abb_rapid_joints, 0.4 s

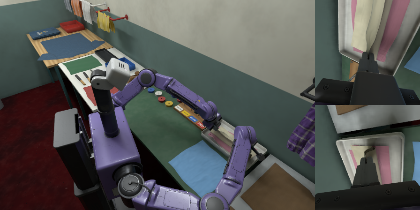R joints 94 43 96 84 -75 -87 -38, 665 -198 66, 46 13 -88, -85 -24 -47, 2. L joints 134 -5 42 78 -41 -66 7, 608 3 64, 45 13 -88, -85 -24 -47, 2. Torso joints 544. Base. Camera 47 -633 887, 25 73 -63, 94 -35 -3
T_ROB_R: MoveAbsJ [93.6,42.6,96.2,83.8,-75.3,-87.3,-37.8], vmax, fine, tool0;
T_ROB_R: g_MoveTo 2.0;
T_ROB_L: MoveAbsJ [134.2,-5.3,42.1,77.7,-40.9,-65.9,6.6], vmax, fine, tool0;
T_ROB_L: g_MoveTo 2.0;
Set_torso [543.6];
Set_base [0.0,0.0,0.0];

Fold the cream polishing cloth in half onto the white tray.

T_ROB_R: MoveAbsJ [90.1,46.4,96.7,89.7,-78.7,-85.2,-36.2], vmax, fine, tool0;
T_ROB_R: g_MoveTo 1.8;
T_ROB_L: MoveAbsJ [134.7,-6.9,40.8,82.4,-43.4,-61.5,10.1], vmax, fine, tool0;
T_ROB_L: g_MoveTo 1.2;
Set_torso [544.6];
